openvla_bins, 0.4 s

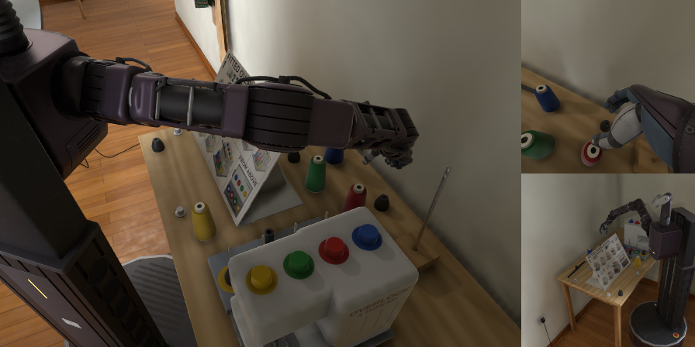R 269 -34 837, -29 41 87, 90 -19 39, 48, tips 13 9 105, 20 69 105, 5 69 106, -8 34 56, -18 33 50. Base. Camera 769, -2 -70 -72

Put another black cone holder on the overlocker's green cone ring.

154 145 151 130 169 170 151 128 128 128 128 128 128 128 128 128 128 128 128 128 128 128 128 128 128
